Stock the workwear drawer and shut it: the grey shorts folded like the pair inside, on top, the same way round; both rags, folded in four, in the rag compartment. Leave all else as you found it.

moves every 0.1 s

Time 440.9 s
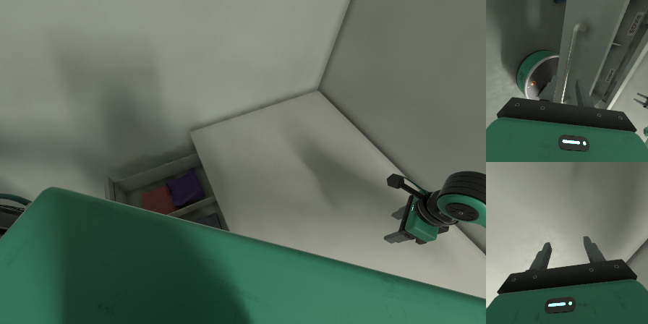C558 R601641282500600500558500581066e662565215 L376688265565571529564429529036e343558271 E514557

L511517504
L511515504500500500500
L511514504
L511512504
L511510504
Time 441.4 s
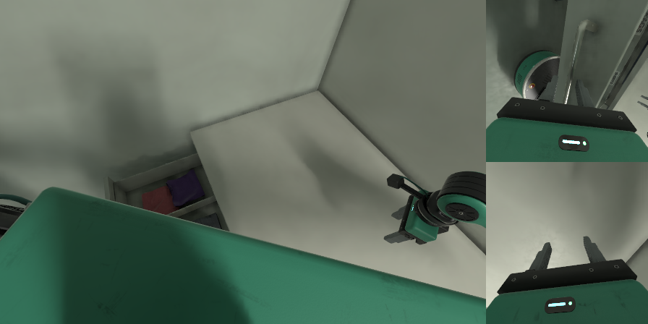C558 R601641282500600500558500581066e662565215 L382696268565570529564429529036e344566273 E514557

L511508504
L507504502
hold
hold
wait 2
L500499500500500500464
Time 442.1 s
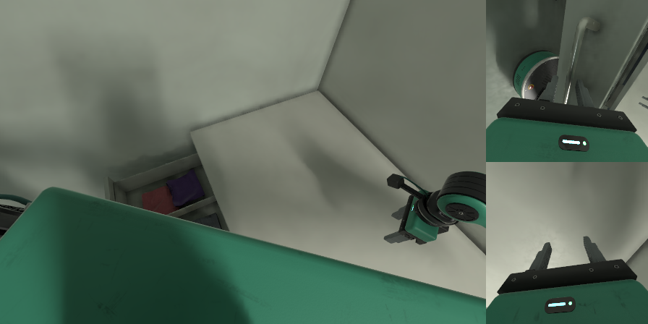C558 R601641282500600500558500581066e662565215 L385698269565571529564429529036e344568273 E514557

hold
hold
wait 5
L500501499
L502500500
L504500501
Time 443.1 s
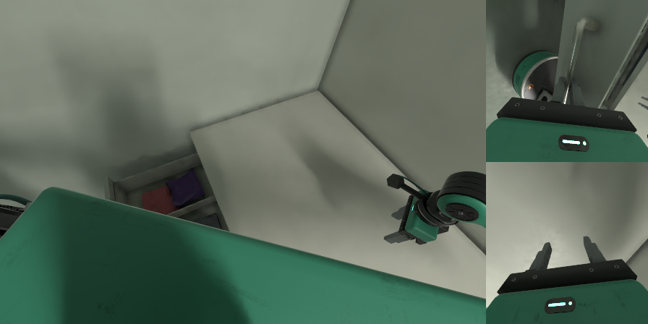C558 R601641282500600500558500581066e662565215 L385697269565571529564429529012e344568273 E514557

L507500502
L510500503
L512500504
L514499505
L516499506
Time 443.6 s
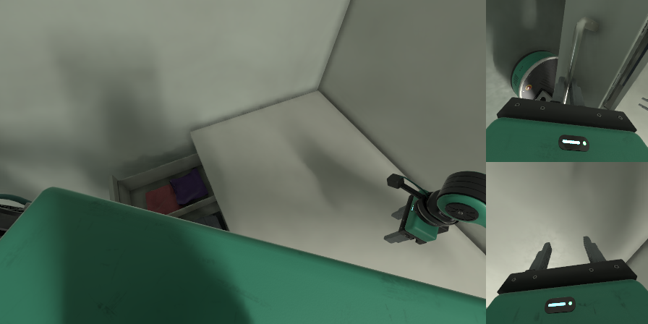C558 R601641282500600500558500581066e662565216 L389697271564571529564430530012e344568273 E514557

L520499508
L523499509
L527499511
L529499511
L530499512
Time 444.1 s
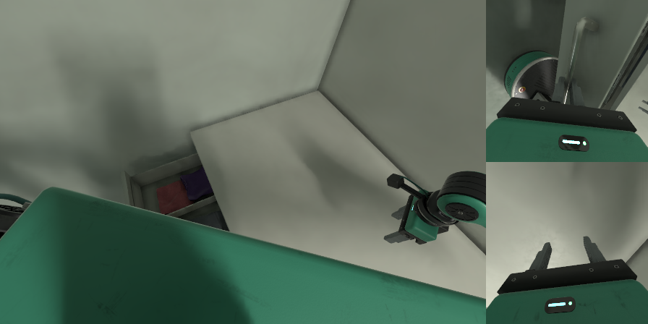C558 R601641282500600500558500581066e662565215 L401697276564571529565430530012e345568274 E514557

L530499511
L528499511
L527499510
L524499508
L521499507
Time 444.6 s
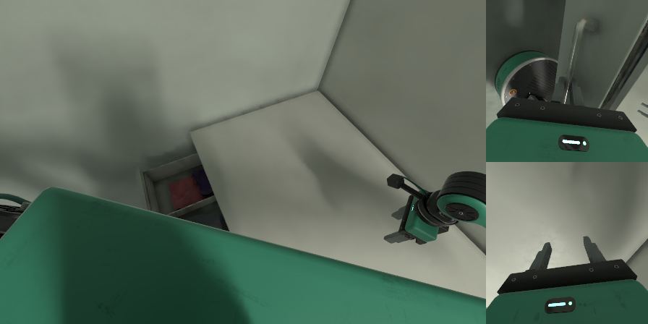C558 R601641282500600500558500581066e662565215 L413697282564571529565430530012e345571275 E514557

L516499505
L514499504
L511499503
L510499502
L507499501
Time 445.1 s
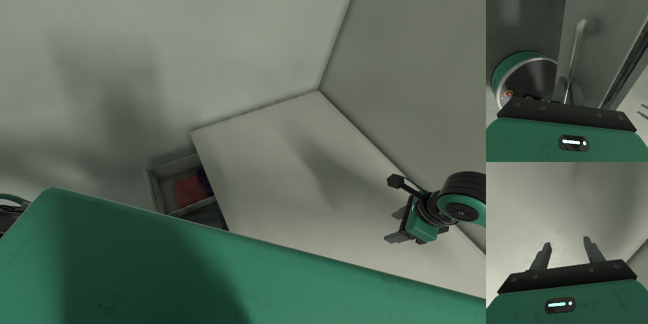C558 R601641282500600500558500581066e662565215 L418697284564571529565430530012e346573276 E514557

hold
L504499499
hold
L504499499
L506499500
L509499501
L512499503
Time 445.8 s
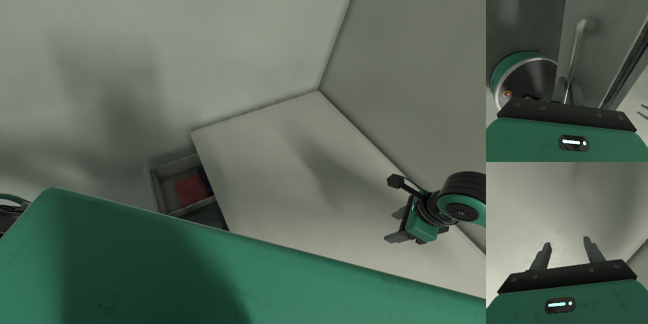C558 R601641282500600500558500581066e662565215 L420697285564571529565430530012e346574276 E514557

L513499503
L515499504
L517499505
L521499507
L524499508e505511507
